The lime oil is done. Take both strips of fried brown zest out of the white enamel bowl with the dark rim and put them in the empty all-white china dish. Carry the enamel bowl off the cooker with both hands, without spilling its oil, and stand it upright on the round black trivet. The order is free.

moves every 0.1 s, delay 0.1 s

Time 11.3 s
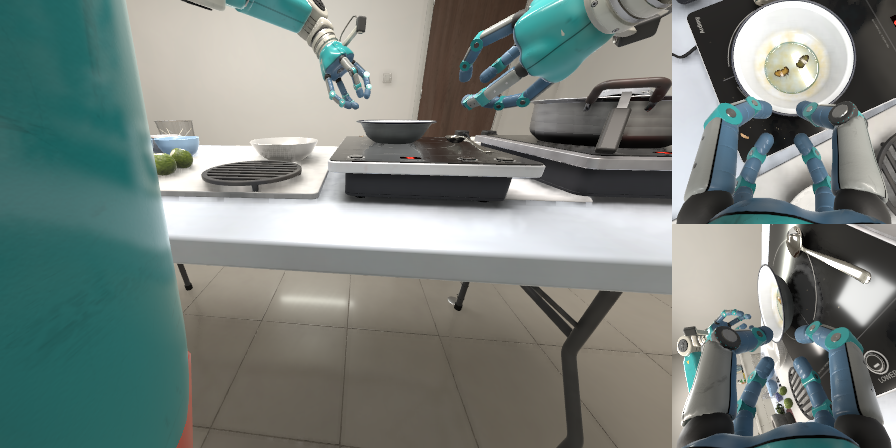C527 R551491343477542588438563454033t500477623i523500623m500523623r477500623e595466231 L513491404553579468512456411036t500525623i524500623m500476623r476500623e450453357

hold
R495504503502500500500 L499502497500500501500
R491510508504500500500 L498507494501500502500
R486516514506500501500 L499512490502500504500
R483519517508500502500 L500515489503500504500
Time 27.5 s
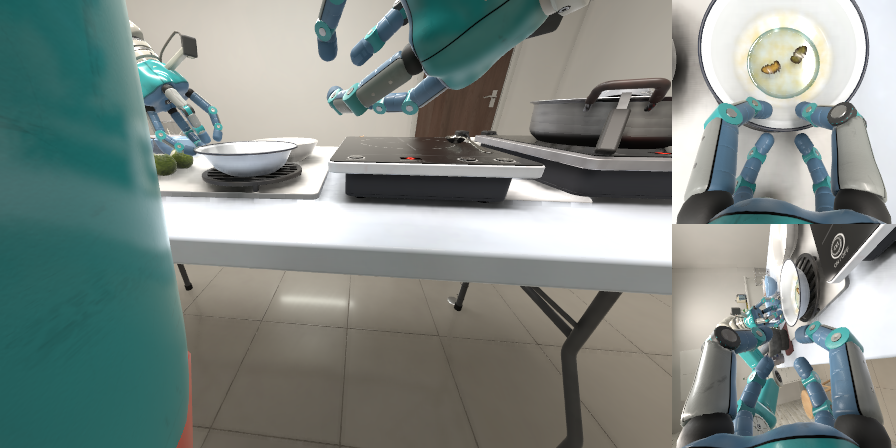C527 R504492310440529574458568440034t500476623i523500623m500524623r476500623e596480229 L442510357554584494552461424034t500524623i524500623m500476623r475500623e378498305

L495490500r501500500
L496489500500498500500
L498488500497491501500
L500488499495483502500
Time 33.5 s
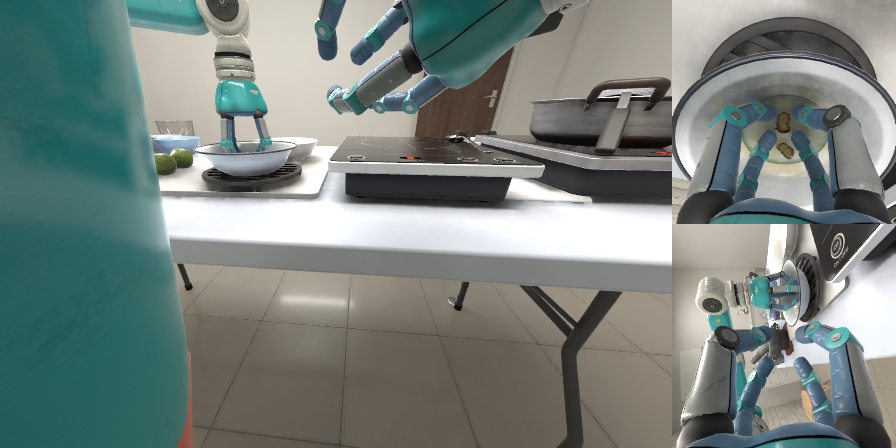C526 R504492310440529574458568440034t500476623i523500623m500524623r476500623e596480229 L460519359500600500548500588025t500519623i519500623m500481623r481500623e393463332

Lt500495500i495500500m500505500r505500500
Lt500495500i495500500m500505500r505500500
Lt500495500i495500500m500505500r505500500
Li495500500m500505500r505500500
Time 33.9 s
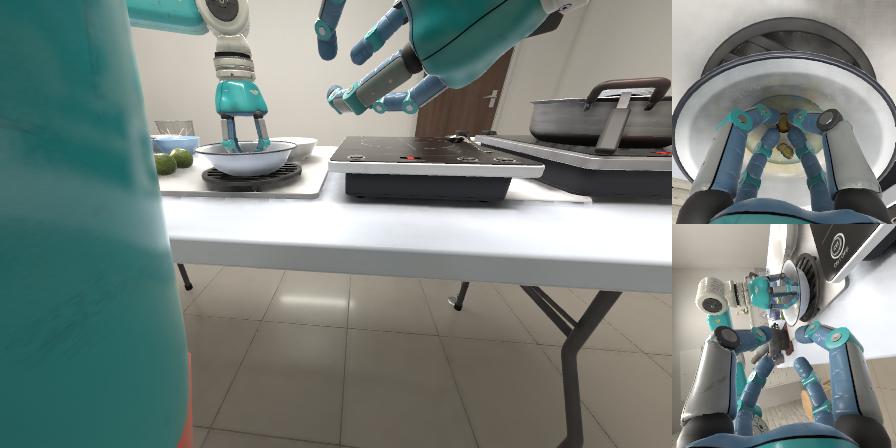C526 R504492310440529574458568440034t500476623i523500623m500524623r476500623e596480229 L460519359501600500548500588015t500514623i514500623m500485623r486500623e393463332

Lt500500499i500500499m500506500r505500500
Li501500499m500506499r506500499
Lt500502500m500507499r506500499
Lt500499500i498500499m500503498r503500498
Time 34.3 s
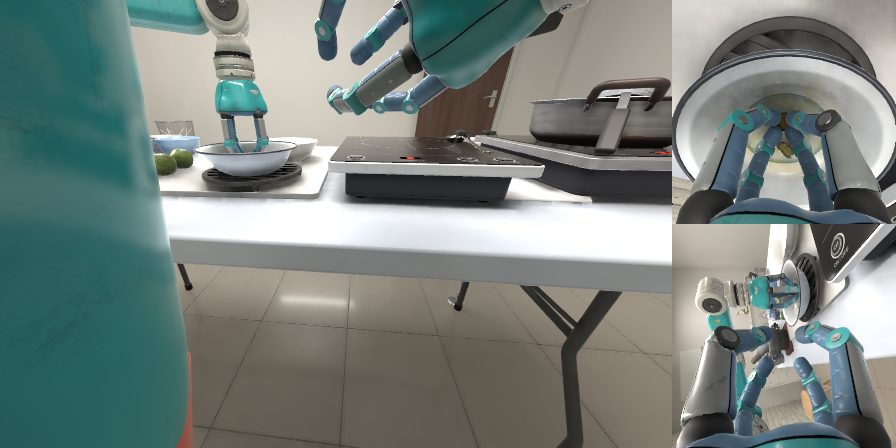C526 R504492310440529574458568440034t500476623i523500623m500524623r476500623e596480230 L460519359500600500548500588010t500512622i514500623m500488624r490500624e393463332

Lt500496498i493500497m500508495r508500495
Lt500493497i489500495m500512493r512500493
L499495500
L499487500
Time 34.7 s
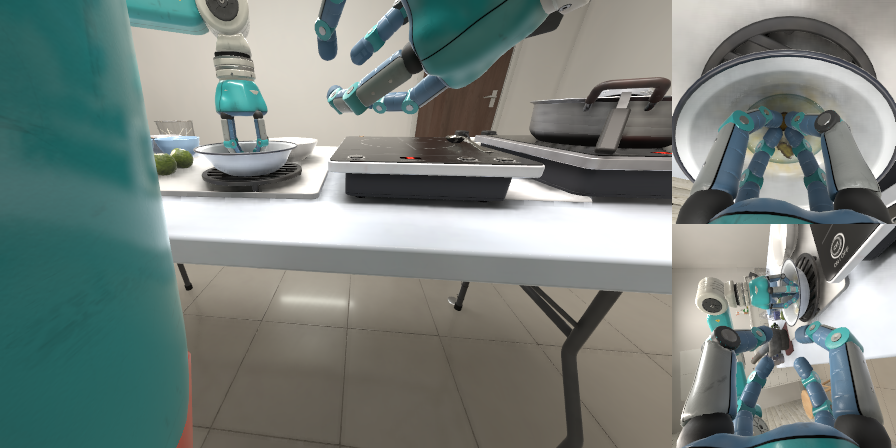C526 R504492310440529574458568440034t500476623i523500623m500524623r476500623e596480229 L460519359500600500548500588009t500510622i511500622m500489623r490500624e393463332

L500476503500498500500
L501468507500495500500
L503470522500489500500
L505477538500483500500
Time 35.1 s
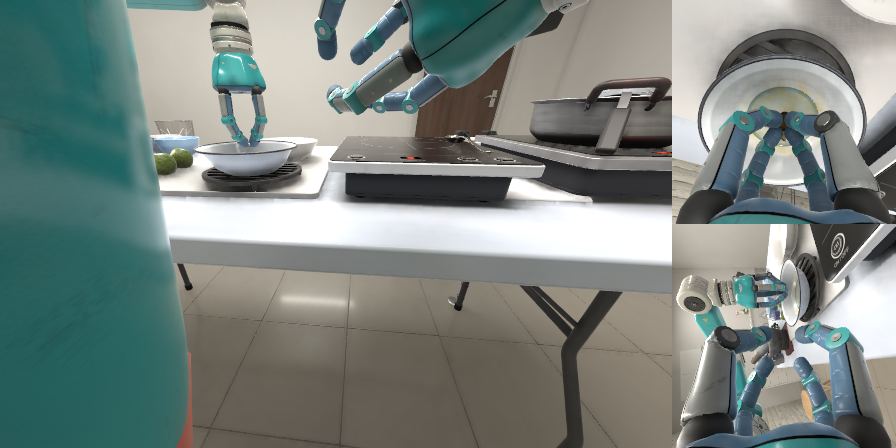C527 R504492310440529574458568440034t500476623i523500623m500524623r476500623e596480229 L461509362501600500543500590008t500510622i511500622m500489624r490500624e393463332

L506487548500480501500
L506496553500479501500
L506501554500480500500
L506504553501480500500
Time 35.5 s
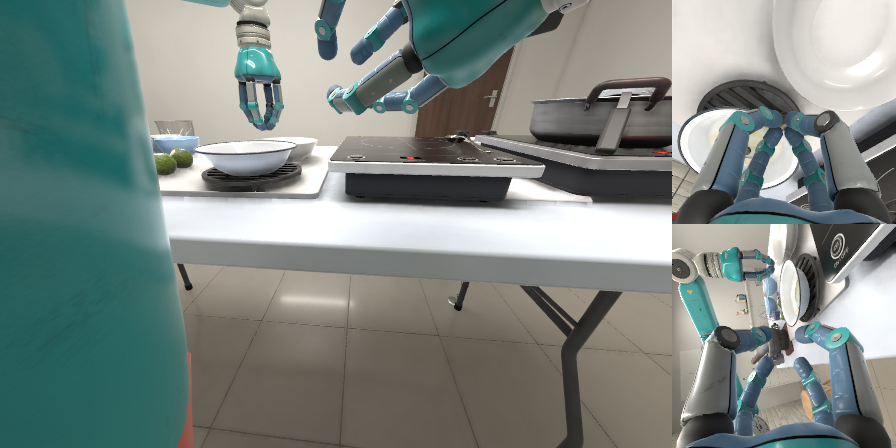C527 R504492310440529575458568440034t500476623i523500623m500524623r476500623e596480229 L464504384500600499514501599008t500510622i511500622m500489624r490500624e404453339

L505504544502483500500
L504504532501488500500
L501502518501493500500
L500500507
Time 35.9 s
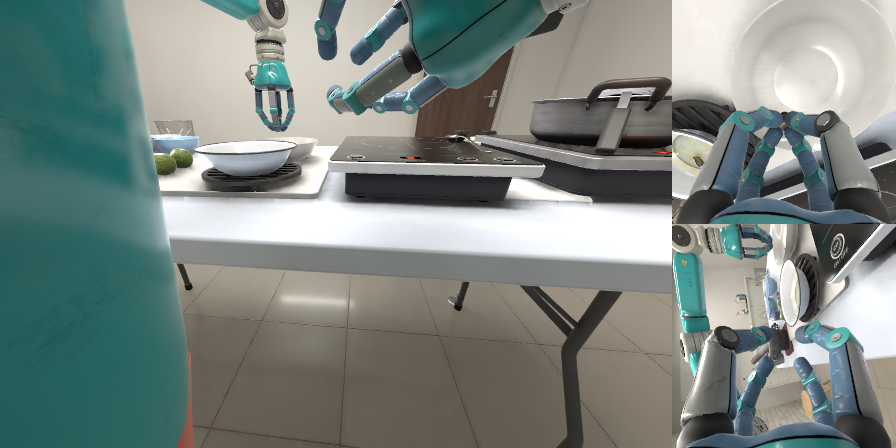C527 R504492310440529574458568440034t500476623i523500623m500524623r476500623e596480229 L466506401500600499492501600008t500510622i511500622m500489624r490500624e421444344

hold
hold
hold
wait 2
L499499498
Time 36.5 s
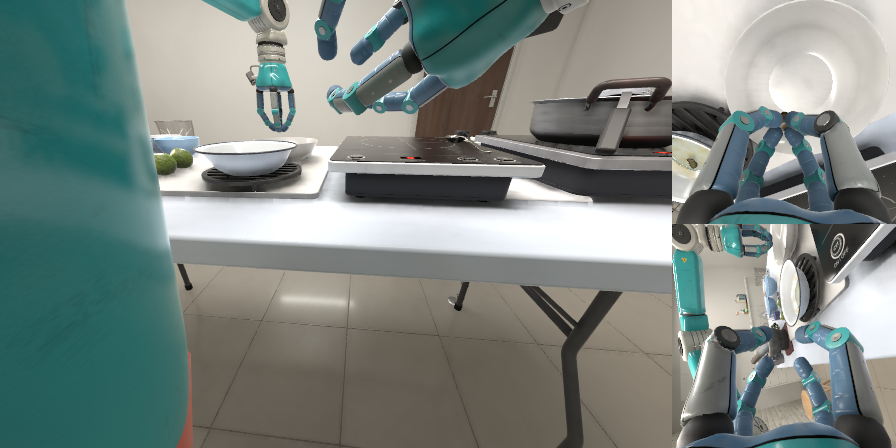C527 R504492310440529574458568440034t500476623i523500623m500524623r476500623e596480229 L466507402500600500490500600008t500510622i511500622m500489624r490500624e422443344

hold
hold
hold
L501510510
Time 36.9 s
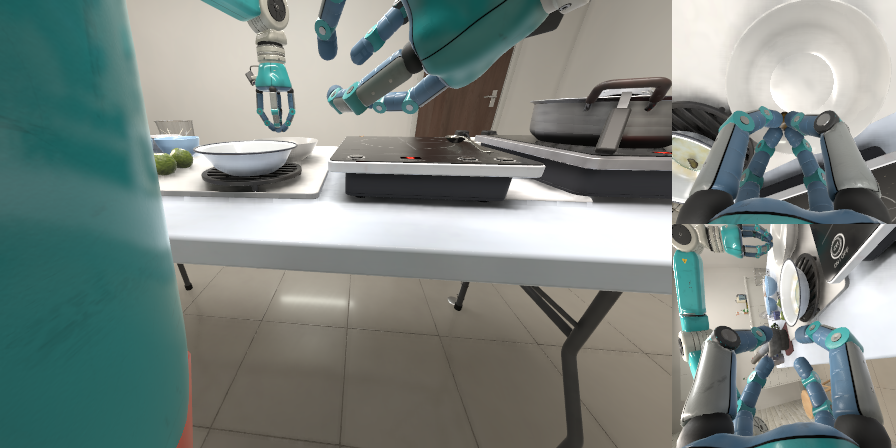C527 R504492310440529574458568440034t500476623i523500623m500524623r476500623e596480229 L466507401500600500490500600008t500510622i511500622m500489624r490500624e422443344

L502521521e533495508
L502527522e538498509
L501527518e533504508
L499523510
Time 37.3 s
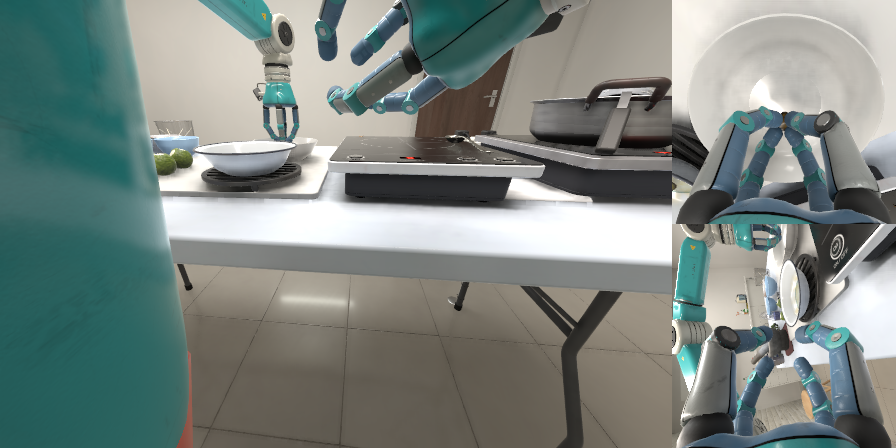C527 R504492310440529574458568440034t500476623i523500623m500524623r476500623e596480229 L467516409500600500490500600008t500510622i511500622m500489624r490500624e433442347

L500517504
L500509500
hold
hold
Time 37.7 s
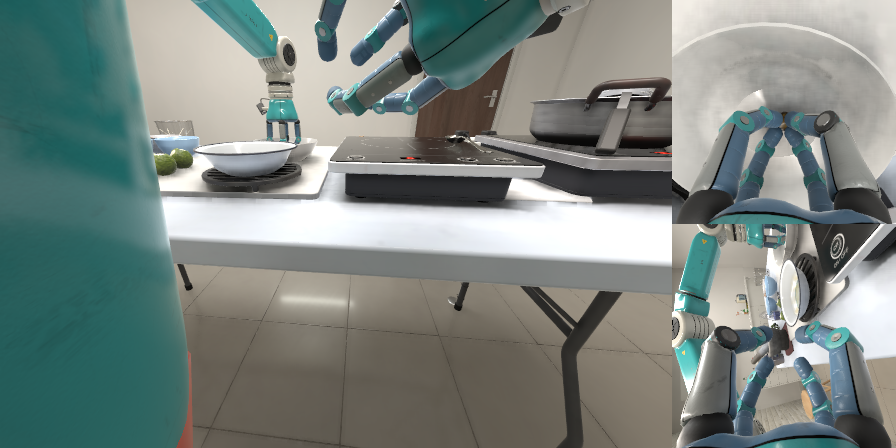C527 R504492310440529574458568440034t500476623i523500623m500524623r476500623e596480229 L467523411500600500490500600008t500510622i511500622m500489624r490500624e439445349

hold
L500498500t500495497i492500496
L500497500t500499499i497500498m500506496r506500496
L500496500t500507500i505500500m500496498r495500498
L499494499t500512501i511500501m500489500r488500500
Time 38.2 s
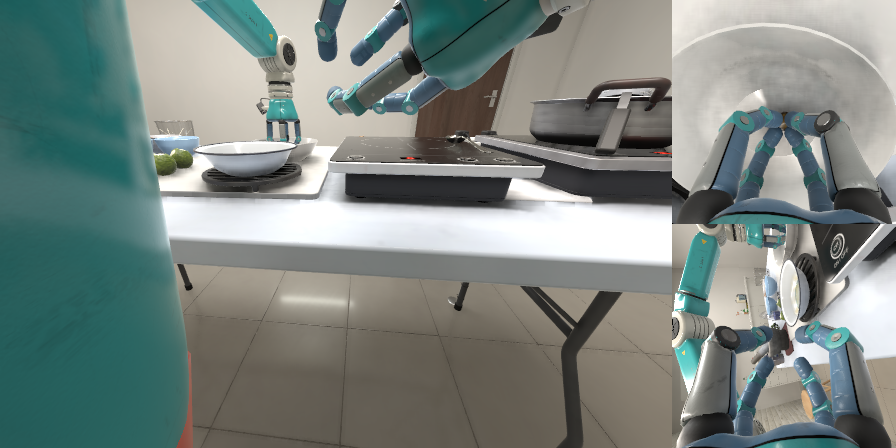C527 R504492310440529574458568440034t500476623i523500623m500524623r476500623e596480229 L467523411500600500490500600009t500511622i511500622m500489623r490500623e439445349

L499488499t500513501i513500501m500488500r486500500
L499480498t500508501i509500502m500490501
L500468492t500503500i504500501m500495500r495500500
L500460484
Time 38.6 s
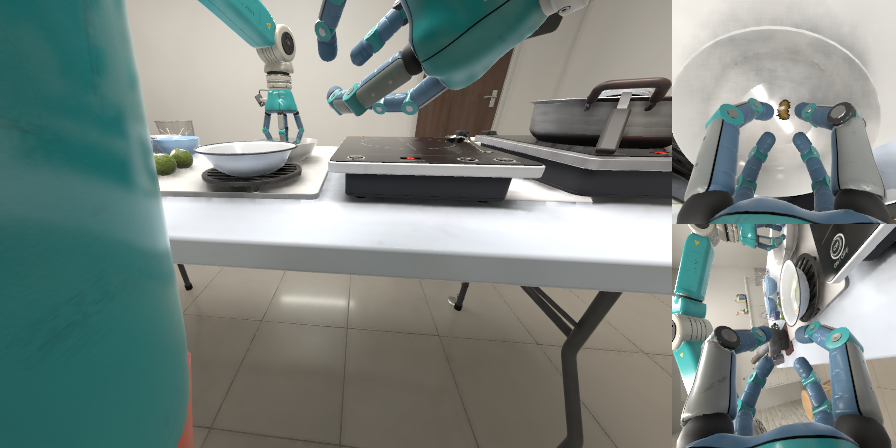C527 R504492310440529574458568440034t500476623i523500623m500524623r476500623e596480229 L467517410500600500490500600032t500523623i523500623m500478623r477500623e437443348

L498466470499500500500
L498478458
L499488451499500500500
L500492449
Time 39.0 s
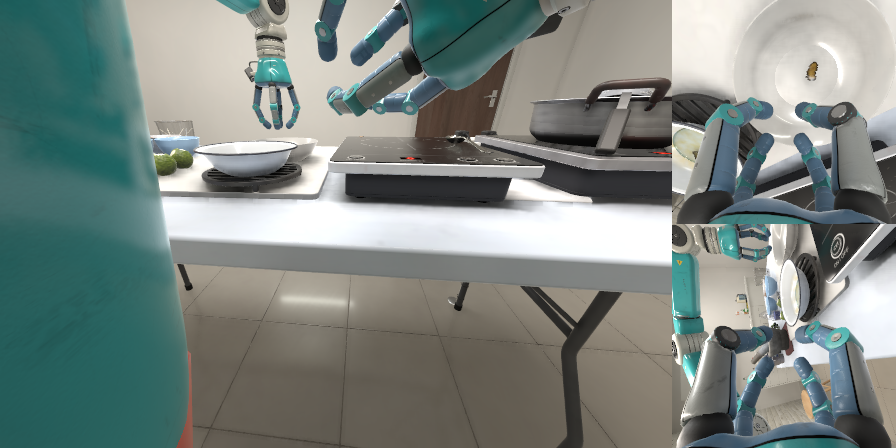C527 R504492310440529574458568440034t500476623i523500623m500524623r476500623e596480229 L466504396500600500490500600034t500523623i523500623m500476623r477500623e422440342

L499494450e460553497
L498495450e472544495
L497496449e479533493
L498497450e484526493
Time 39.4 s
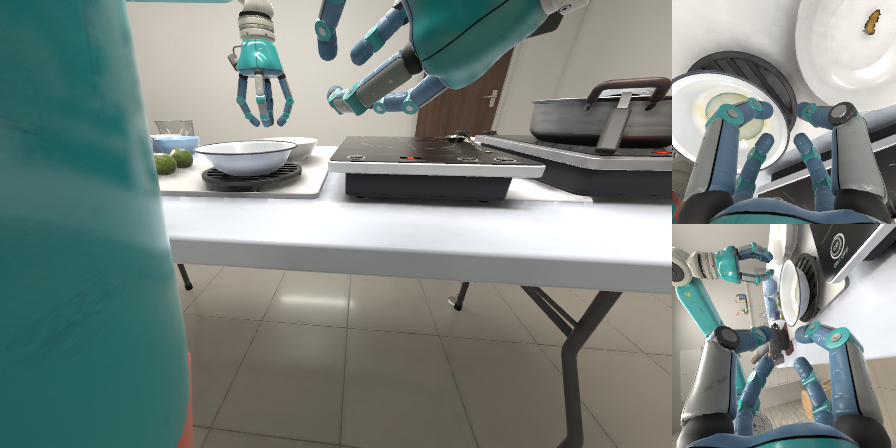C527 R504492310440529574458568440034t500476623i523500623m500524623r476500623e596480229 L466502374500600501491499600034t500523623i523500623m500476623r477500623e404460341

L498499456e487518493
L498498463e490512494
L498498472e493505495
L499499481e496497496
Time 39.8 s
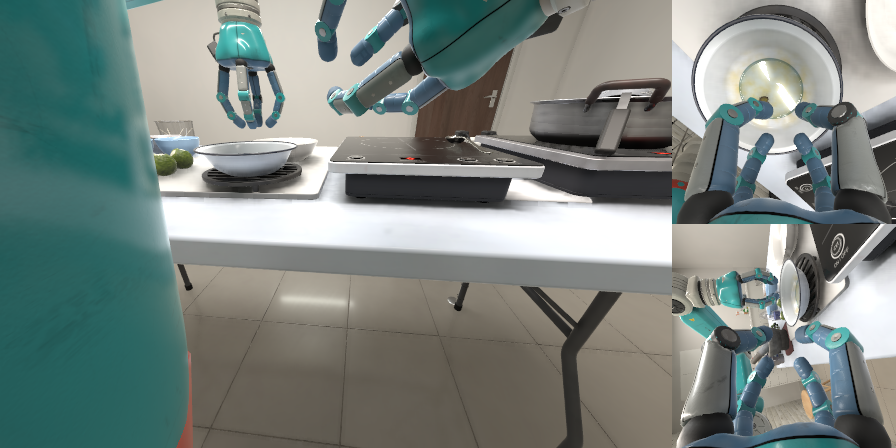C527 R504492310440529574458568440034t500476623i523500623m500524623r476500623e596480229 L465502357500600501491499600034t500523623i523500623m500476623r477500623e398469338

L500499490e497494497
hold
L499499499
hold
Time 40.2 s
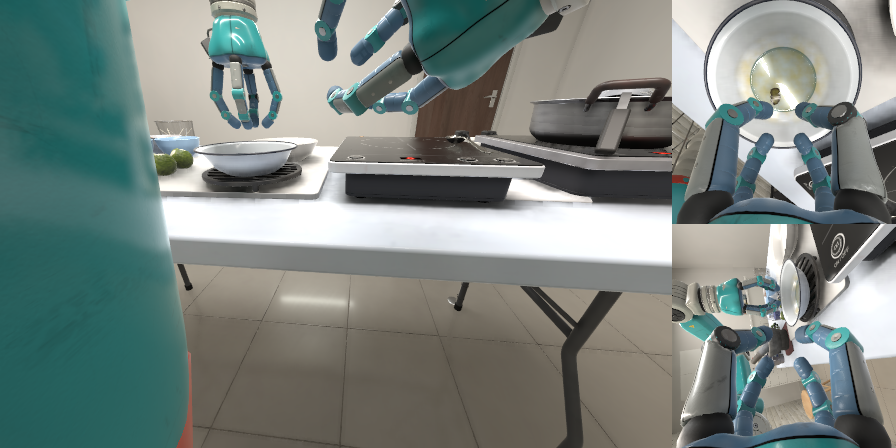C527 R504492310440529574458568440034t500476623i523500623m500524623r476500623e596480229 L465502353499600500491500600034t500523623i523500623m500476623r477500623e397468337

L499501499500500499500
L498512497500503499500
L496524495500505500500
L496530495500506500500
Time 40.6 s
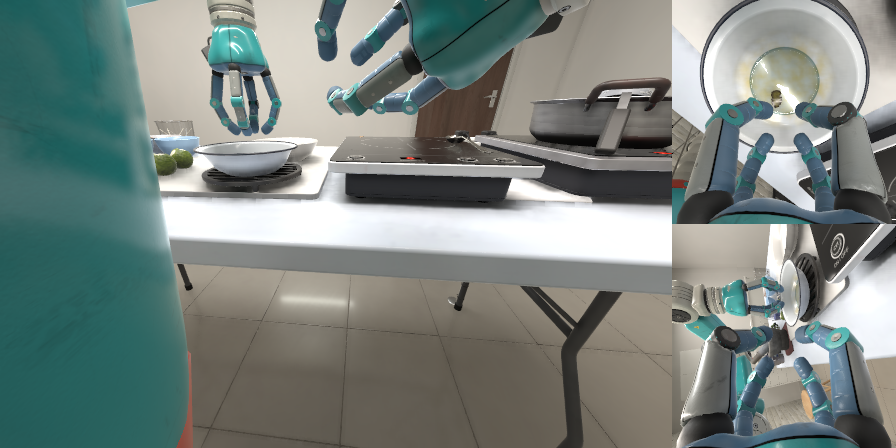C527 R504492310440529574458568440034t500476623i523500623m500524623r476500623e596480229 L465506352500600500494500600034t500523623i523500623m500476623r477500623e396469336

L497529495500507499500
L498524497
L499517499
L499508499
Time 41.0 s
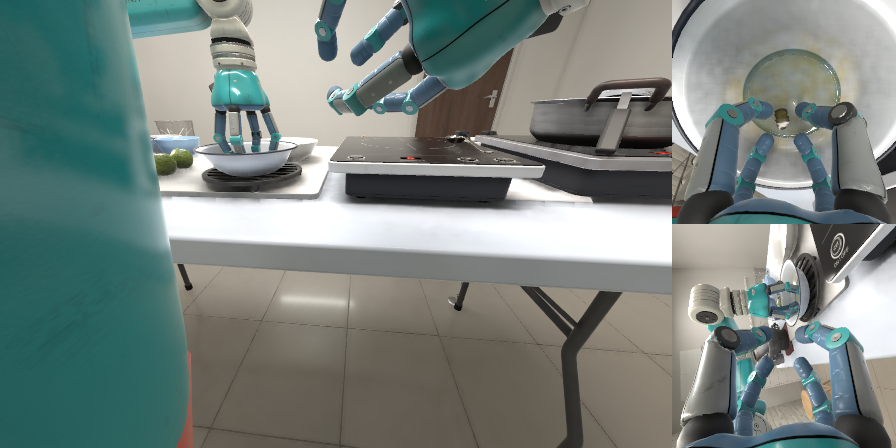C527 R504492310440529574458568440034t500476623i523500623m500524623r476500623e596480229 L464518351501600499501501600034t500523623i523500623m500476623r477500623e393474334

hold
hold
Li501500500
Lm500500501
